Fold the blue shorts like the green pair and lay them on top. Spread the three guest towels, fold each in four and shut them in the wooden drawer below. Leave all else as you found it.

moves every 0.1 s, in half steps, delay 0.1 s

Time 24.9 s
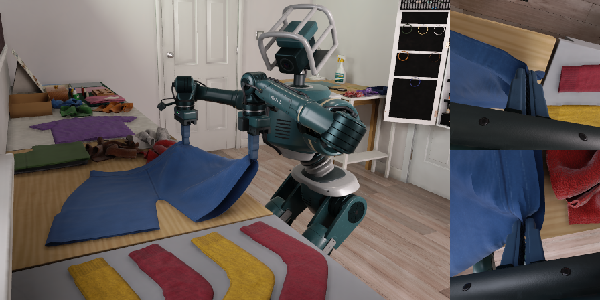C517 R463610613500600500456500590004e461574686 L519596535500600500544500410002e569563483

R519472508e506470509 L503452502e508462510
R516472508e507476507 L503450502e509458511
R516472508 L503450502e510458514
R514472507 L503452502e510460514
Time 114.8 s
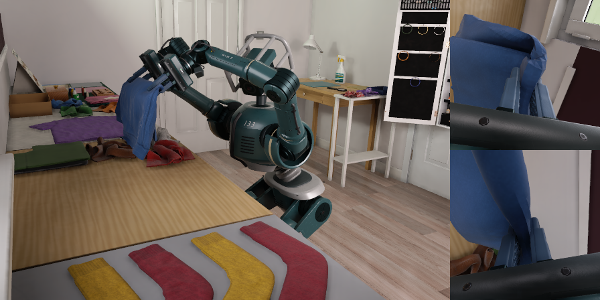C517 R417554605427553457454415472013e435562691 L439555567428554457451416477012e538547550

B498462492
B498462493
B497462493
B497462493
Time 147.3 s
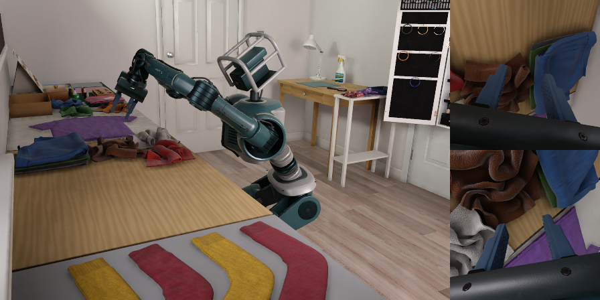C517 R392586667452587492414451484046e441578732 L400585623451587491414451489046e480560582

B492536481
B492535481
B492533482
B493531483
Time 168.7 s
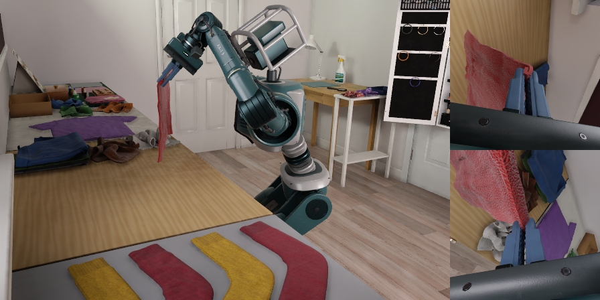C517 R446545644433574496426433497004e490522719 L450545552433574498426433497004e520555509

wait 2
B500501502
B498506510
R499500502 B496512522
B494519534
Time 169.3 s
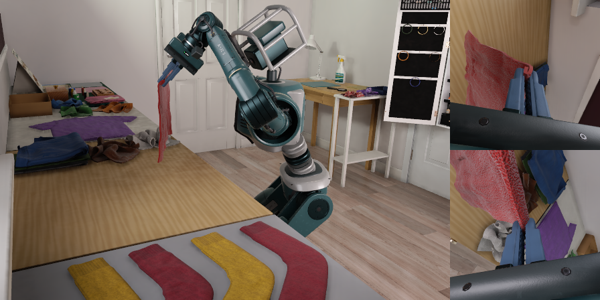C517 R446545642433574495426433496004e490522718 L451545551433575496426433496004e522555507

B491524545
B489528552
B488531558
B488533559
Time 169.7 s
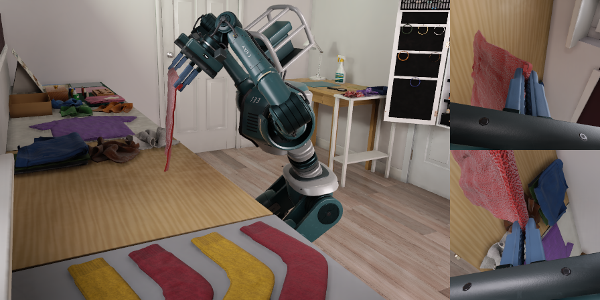C517 R451545619434574487427433486004e484522699 L468545529434575488427433486004e543555495

B489532559
B489531558
B490528553
B491525546
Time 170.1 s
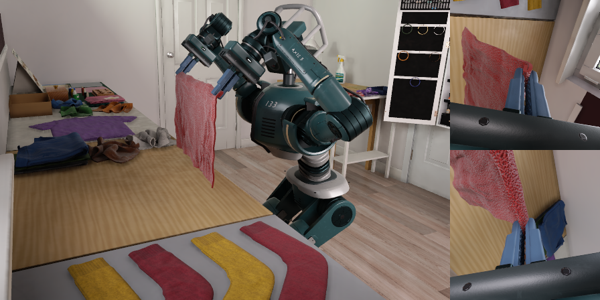C517 R462545587437574476431433473004e480522673 L495545501437574477431433473004e575556482

B493520536
B495513525
B498506512
hold
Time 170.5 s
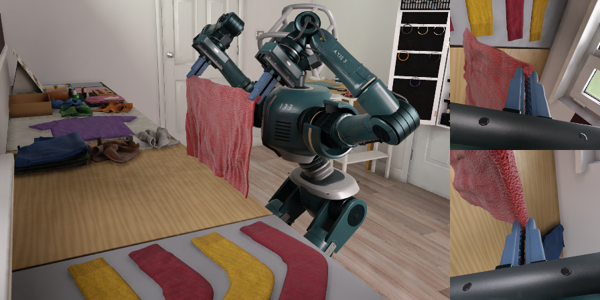C517 R473545568441574469435433465004e480522656 L515545487440574470434433465004e596556478

hold
hold
hold
hold
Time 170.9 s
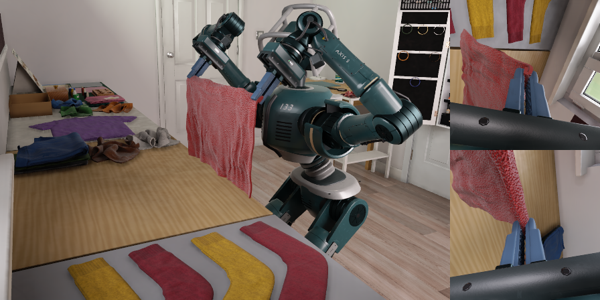C517 R472545568441574468435433465004e480522655 L516545487441574469434433465004e597556478

R500500500500500500500 L500500500
hold
hold
hold
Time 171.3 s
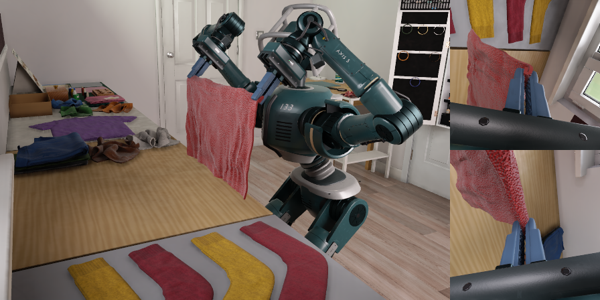C517 R473545568441574467435433465004e480522655 L516545487441574469434433465004e597556477

hold
hold
hold
R456502502501500503500 L455500499499500502500
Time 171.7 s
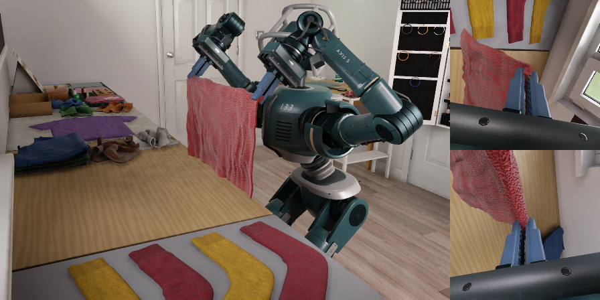C517 R473545568441574468435433465004e480522655 L516545487441574469434433465004e597555477

R412502502 L412502499
R395506503499502502500 L395504500499500502500
R401504502498502503500e478524512 L401504497497500505500
R408504502498502506500e483520508 L408504497
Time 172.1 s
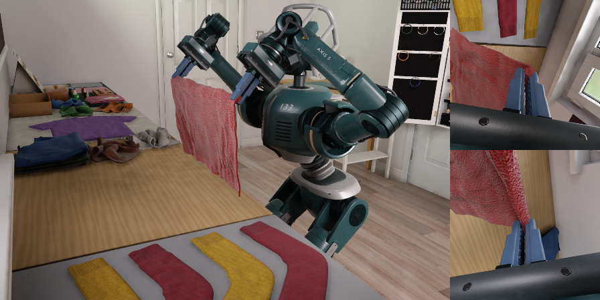C517 R458546568440573467435432466004e475527657 L501546487440574469435433465004e587551478

R411506501e481522504 L411506497498500503500
R412508499499500504500e481522500 L412508495498500503500
R417508498499500504500e482520498 L417508495498500506500
R422508499499502504500e484520495 L422508494498500506500
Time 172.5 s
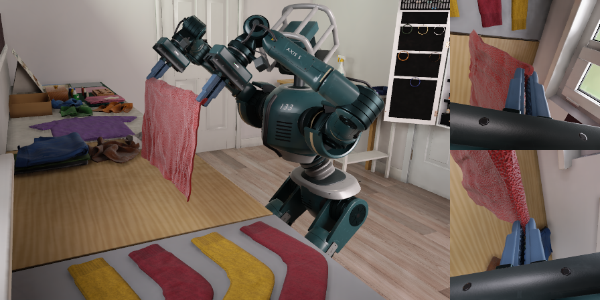C517 R439547567438571467437430466004e471531657 L481547486439572468436431467004e574548480

R426510499498502503500e487518494 L427510495498500503500
R430512497498500503500 L430510494498500503500
R432512498499500504500 L432512494497500505500e458496516
R439514498499502504500 L440514494
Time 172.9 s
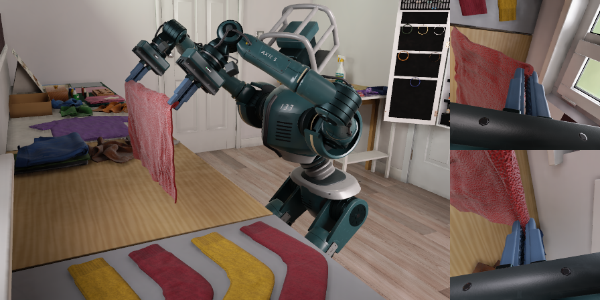C517 R423548566437569466439428468004e468535656 L465549485437570467438429468004e562547483

R442514498498502506500 L442514493498500503500
R445514497 L445514493497500505500
R449516498498500503500 L451516494
R454516496498502503500 L457516493498498503500
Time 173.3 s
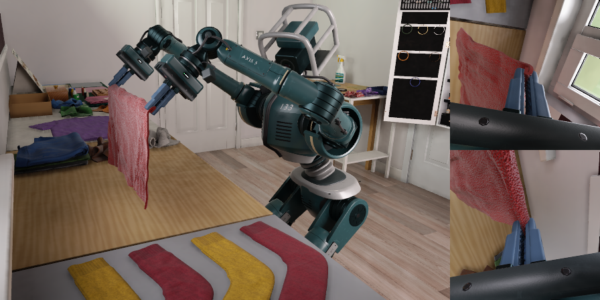C517 R410551565435567465440426468004e465539653 L452551484435568466440426469004e554547487

R459516497499502504500 L459516492498500503500
R463518497499500504500 L464518493497500505500
R466518497497500505500 L468520494
R471524497 L472524491498500503500
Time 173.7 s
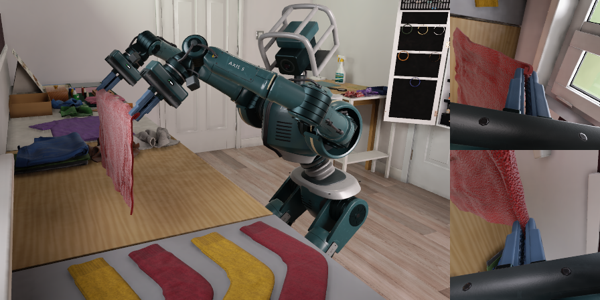C517 R401555564433566465442424469004e463543651 L443555483433565465442424470004e548549489

R473528494499502504500e496508495 L475528491498500503500
R478536490498502506500 L479536488498500503500
R481542492 L483542486497500505500e500516493
R486544496499500502500 L489544491
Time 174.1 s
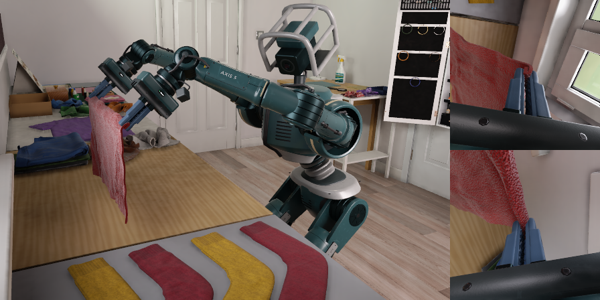C517 R395561562431563464444422471004e462545650 L438561482432564464443423471004e545552489

R496540499499500502500 L498542496
R508536506 L512538500
R521534512501502498500 L522534507501498498500
R531532518 L532532514
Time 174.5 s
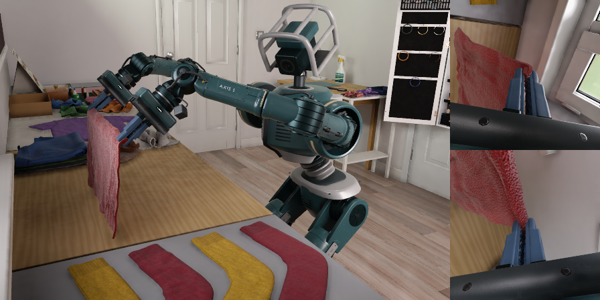C517 R395570562431562463445422471004e460549651 L437570481431562464444422472004e546556487

R535530520501500498500 L538530515501500498500
R536530519502500497500e503498531 L538530515502500497500
R536532519 L538532515
R533530519502502497500 L533532515502500497500
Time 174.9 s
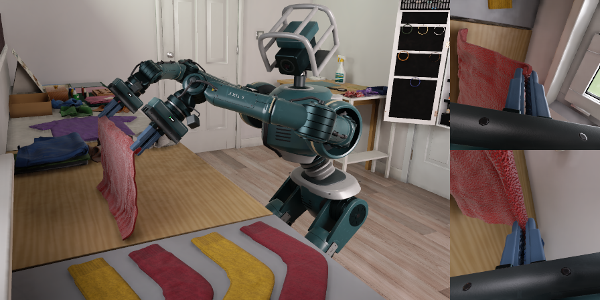C517 R402577566432564464444423470004e460550658 L444577485432564465443423471004e552558483

R531532518503500495500 L533532515503500495500
R531532518502500494500 L533532512502498494500
R531532518502502494500 L532532514502498494500e520502492
R531532518503502495500 L532532514503500495500e520502492
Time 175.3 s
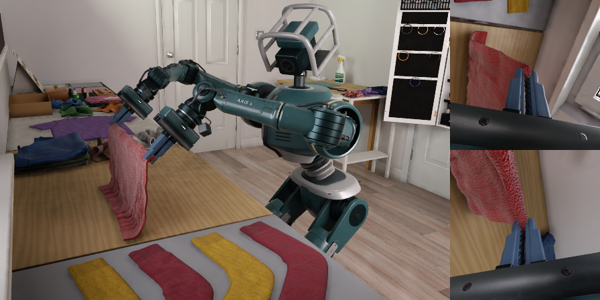C517 R409583569434566465441425469004e460551663 L451583488434567465441425469004e557560480

R531532515503500495500 L533532515503500495500
R529532517503500495500 L533534515503500495500
R531532518503500495500 L532532514502500494500
R532530516503502495500 L532530514502498494500
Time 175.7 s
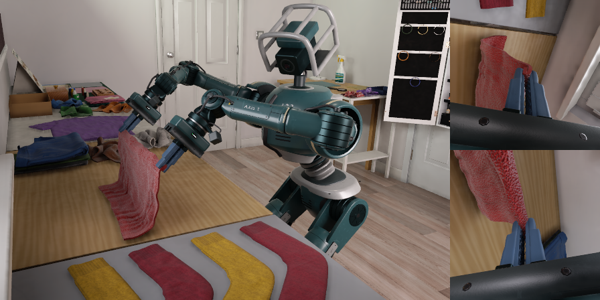C517 R415590573436569467439428468004e460553666 L458591492436570467438428468004e561562478

R531530518503502495500 L532530514503498495500
R531532518503500495500e503502514 L533532515503500495500
R532530516503500495500e503500514 L533530515503500495500
R532530516503500495500e502504511 L533530515502500494500
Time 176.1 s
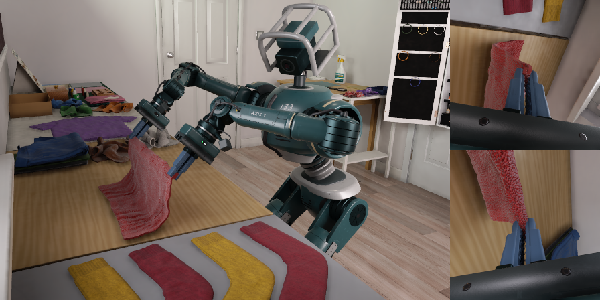C517 R422597576439572468436431466004e460554670 L465597495439572468436431467004e564564477

R532532516503500492500 L533530515503500492500
R531532518503500492500 L532530516504498493500
R533530519504502493500 L533530515504498493500
R534532518506502492500 L535532516503500492500
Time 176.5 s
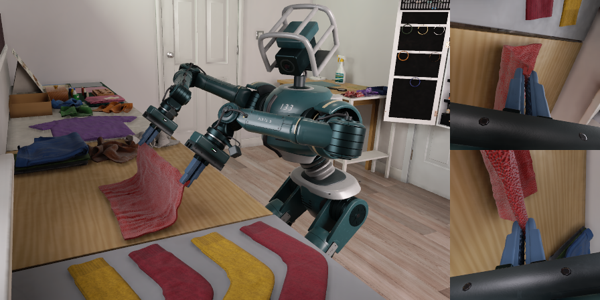C517 R429604580442575469433434465004e461556672 L472604499442576470433435465004e568566476

R532532516506500492500 L535532516504500491500
R533530519506500492500 L532532516504500491500e512502496
R533530519503500492500 L532530516503500492500e511498498
R534530518503500492500 L535528516504500493500e514504497
